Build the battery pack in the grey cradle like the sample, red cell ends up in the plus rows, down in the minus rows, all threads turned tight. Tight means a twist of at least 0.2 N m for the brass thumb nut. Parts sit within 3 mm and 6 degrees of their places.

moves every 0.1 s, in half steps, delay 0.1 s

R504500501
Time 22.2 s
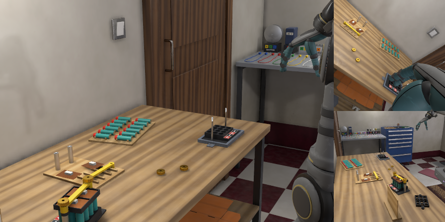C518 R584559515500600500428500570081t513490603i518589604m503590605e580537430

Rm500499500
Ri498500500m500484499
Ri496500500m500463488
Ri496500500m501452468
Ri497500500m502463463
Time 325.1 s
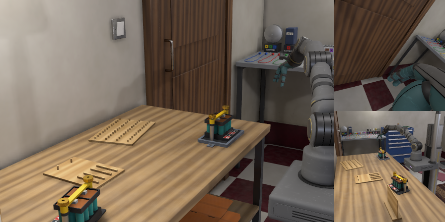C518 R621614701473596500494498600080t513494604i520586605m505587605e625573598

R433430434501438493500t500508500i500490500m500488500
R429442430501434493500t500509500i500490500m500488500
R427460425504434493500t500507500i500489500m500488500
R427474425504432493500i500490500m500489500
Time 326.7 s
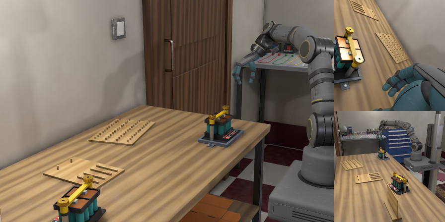C518 R573599650500600493400500490031t513518605i520561606m505561605e618559584

R430514425506434502500
R430520425506434502500
R432526429506436502500
R438530435506440502500
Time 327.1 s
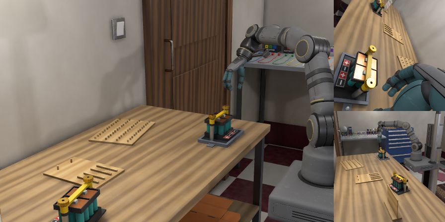C518 R561602637501600497412500452031t513518605i520561606m505562605e614558583

R454538452503456503500
R474542472502474501500
R491534489502490501500
hold
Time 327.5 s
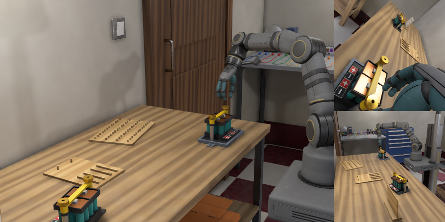C518 R553608629500600500427500431031t513518605i520561606m505562605e611558583

hold
hold
R498504499500490500500
R497508497500478500500
R494516495500462500500
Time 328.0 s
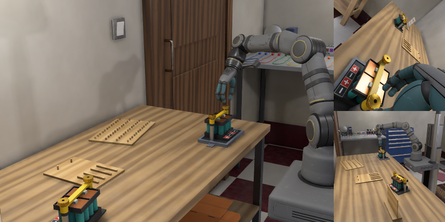C518 R553610629500600500428500431031t513518605i520561606m505562605e611559583

R492520493498450499500
R495524493498444499500
R497526497500444500500
R500522500500454500500
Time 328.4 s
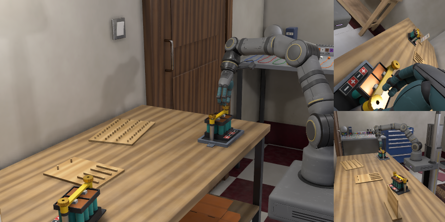C518 R552613628500600500450500414031t513518605i520561606m505562605e608563588

R500516500500466500500
R498508499500480500500
hold
R500500500
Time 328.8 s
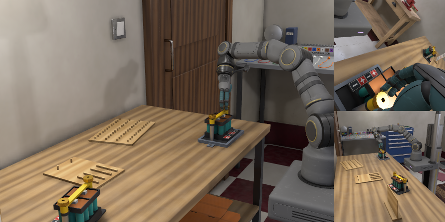C518 R552616628500600500470500405031t513518605i520561606m505562605e604567592

hold
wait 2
Rt500504500i500496500m500498500
Rt500506500i500494500m500495500
Rt500506500i500494500
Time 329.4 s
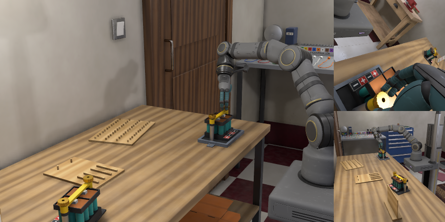C518 R552616628500600500472500404028t513519605i520559606m505561605e604568592

Rt500501500m500495500
Rt500503499m501500500
Rt500508498i500497499m500499499
Rt501514496i499494498m500497498
Rt501515496i499493498m500496498
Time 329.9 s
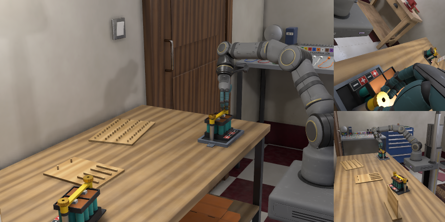C518 R552616628500600500472500404022t513521605i520555606m506557605e604568592

R498500499500502500500i499493498m500496499
R498498499500518500500
R498498499500538500500
R498498499500566500500i499493498
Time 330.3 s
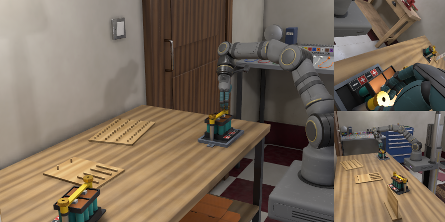C518 R552616628500600500467500406019t512523604i520555605m505554604e604567592

R500498497500592500500
R500498497500612500500
R500498500500626500500t504514496
R500498500500632500500
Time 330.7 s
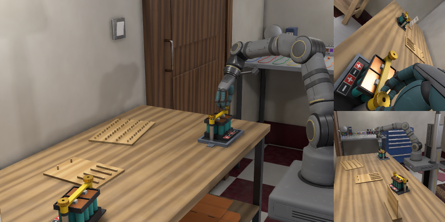C518 R552616628500600500422500437019t511523604i520554605m505554604e611559583

R500498500500634500500
R498498499500634500500
R498498499502632501500
R498498499502624501500t506514496
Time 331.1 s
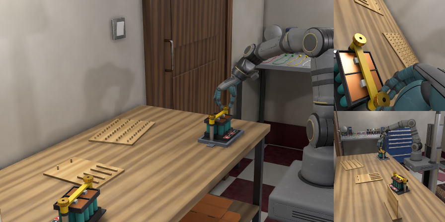C518 R552616628501600500401501512019t511523604i520554605m505554604e614549564

R498498499502614501500
R498498499502600501500
R496498499502588501500
R496498499500580500500
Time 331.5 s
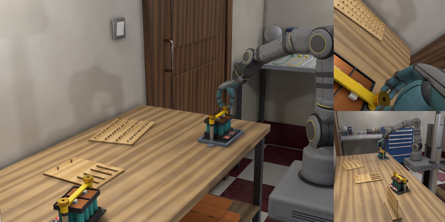C518 R553617628500600500430501572019t512524604i520555605m505555604e613546549

R496498499500578500500
R496500499500582500500
R496500499500588500500
R494498500501602498500t505513497i498491498m500495498
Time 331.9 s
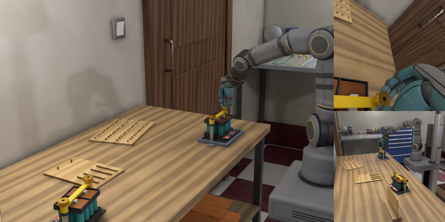C518 R553617627500600499471501596019t512524604i520556605m505555604e612546547

R494498500501614498500e489514594
R495496503503624500500
R495496503503630500500
R496498502501628498500
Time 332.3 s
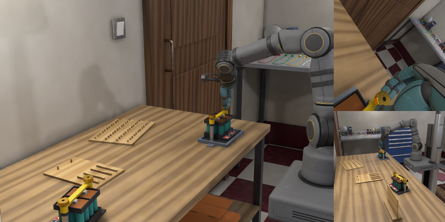C518 R552616627499600499538501592019t512524604i520556606m505555604e610548560

R496500502500624497500
R499500502500604497500t505511497i499492498m500496499
R499500502500582497500m500497499e454546553
R499500502501548498500
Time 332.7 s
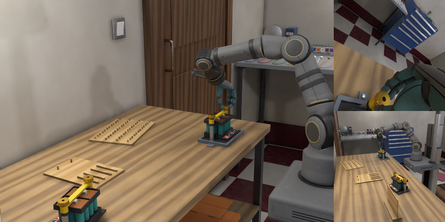C518 R552616627499600500589501546019t513523605i520556606m505555604e600557577

R499500502501524498500t504510498
hold
Ri499492498
R499498504t504509498i499493498
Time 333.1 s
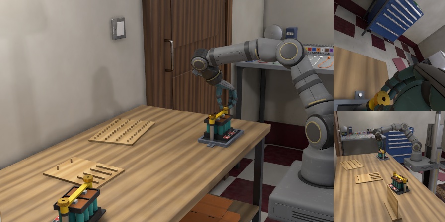C518 R552616627500600500595500532019t513524605i520556606m505555604e597560580

R499498504500496500500t503506498i499495498m500498499
R499500504500482500500t501502500i500498500m500499500
R500500506500462500500t500499500i500501500m500501500
R499500504500434500500t500499500i500501500m500501500
R500498503500408500500t500498500i500502500m500502500
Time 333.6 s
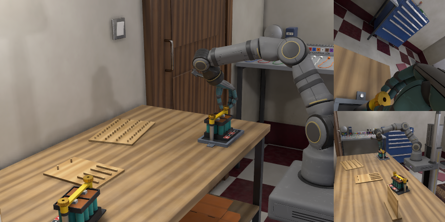C518 R552617628500600500590500544022t513522605i520557606m505556604e598559579

R500498503500388500500t500498500i500503500m500502500e562448424
R500498500500376500500t500495500i500506500m500505500
R500498500500372500500i500504500
R500500497500374500500t500497500i500502500m500502501
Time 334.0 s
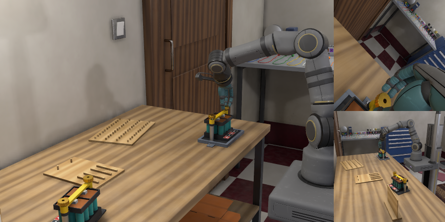C518 R552617628500600499543501590029t513519605i520561606m505560605e608551567

R500500500500384500500t500499500
R499498502502396501500
R499496504502408501500t500501500
R498496506503416503500
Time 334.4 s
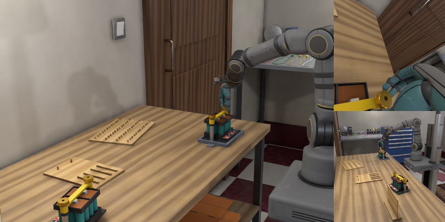C518 R552617627501600499476501597032t513517605i520562606m505561605e611546548

R499496504502420501500m500501500
R499498504502420501500
R499500502500412500500
R499500502500404500500
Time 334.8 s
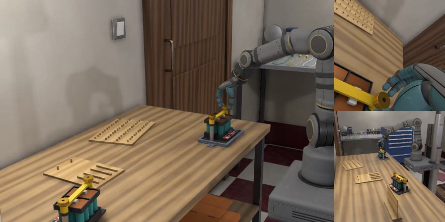C518 R552616628500600500433500574031t513518605i520562606m505561605e613546547

R499500502500390500500
R499500502500378500500
R499500502500370500500
R499500502499366502500e505538622
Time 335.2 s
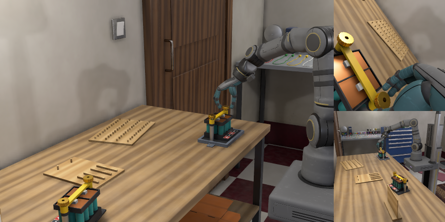C518 R552616628501600500402501517031t513518605i520562606m505562606e614547558

R499500502499366502500
R500500503499368502500
R502500501500372500500
R500500500500378500500
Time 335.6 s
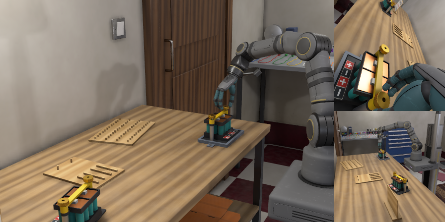C518 R552616628500600500414500449031t513518605i520562606m505562606e613555579

R500500500500398500500
R500500500500420500500
R500500500500454500500
R500500500500478500500
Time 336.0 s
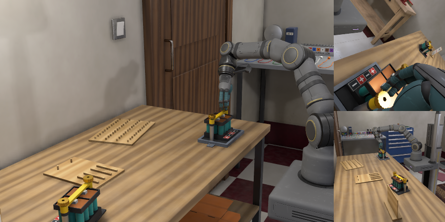C518 R552616628500600500467500406031t513518605i520562606m505562606e606566591

hold
hold
hold
Rt500506500i500493500m500494500
hold
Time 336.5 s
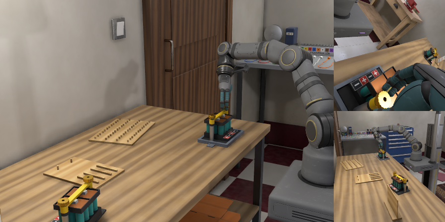C518 R552616628500600500472500404031t513518605i520562606m505562606e605568592

Rt500506500
Rt500503499i500497499m500499499
Rt500508497i499495498m500497498
Rt501512496i499493498m500495498
R500498500500510500500t501512496i499493498
R500498500500526500500t501512497m500495498
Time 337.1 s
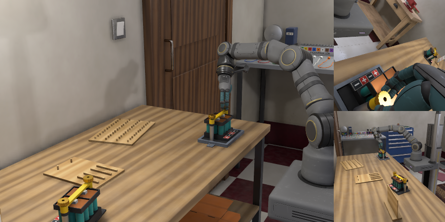C518 R552617628500600500472500404020t513524604i520556605m505557605e605568592

R500498500500552500500i499492498m500494498
R498498499500580500500
R500498500500604500500t501512497
R500498500500620500500
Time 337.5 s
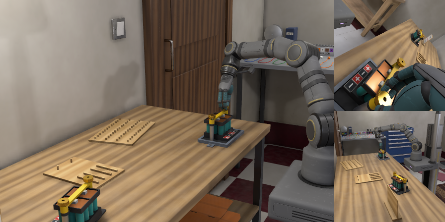C518 R552617628500600500441500419019t513524604i520555605m506555605e609563589

R500498500500628500500
R500498500500632500500
R499498502500632500500
R499498502500632500500t503514496i499494498
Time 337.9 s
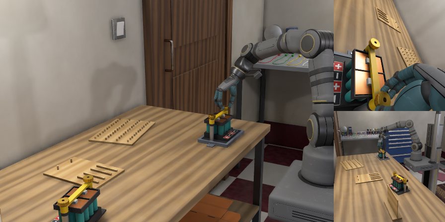C518 R552617628500600500401500483019t512523604i520555605m506555605e614552572

R499498502500626500500
R499498502502620501500
R499498502502606501500
R499498502502594501500
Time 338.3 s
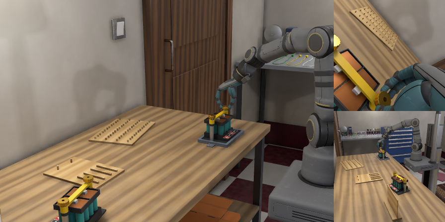C518 R552617628501600500417501555019t512524604i521555605m506555605e613547553

R499498502500584500500
R499498502500580500500
R499498502500582500500
R499498502500586500500
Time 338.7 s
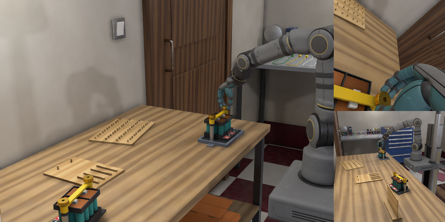C518 R552617627501600500454501589019t512524604i521555605m506555605e613546547

R499498502500594500500t504513496
R499498502502606501500
R499498504502618501500e489520610
R499498504502628501500
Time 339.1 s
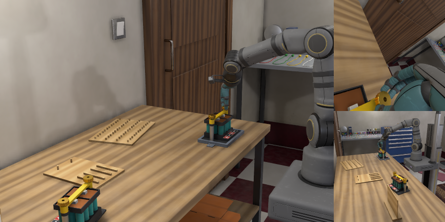C518 R552617627500600499510501600019t513524604i521555605m506556605e611547552

R499498504500632500500
R500498503501630498500
R502500501500616497500
R502500501500594497500
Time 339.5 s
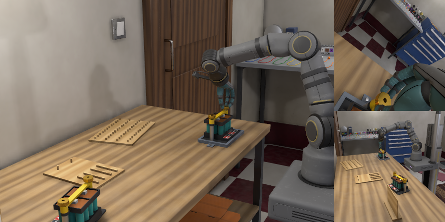C518 R552616628499600500570501571019t513524604i521554605m506556605e605553573

R502500501498566499500
R502500501498536499500
hold
hold
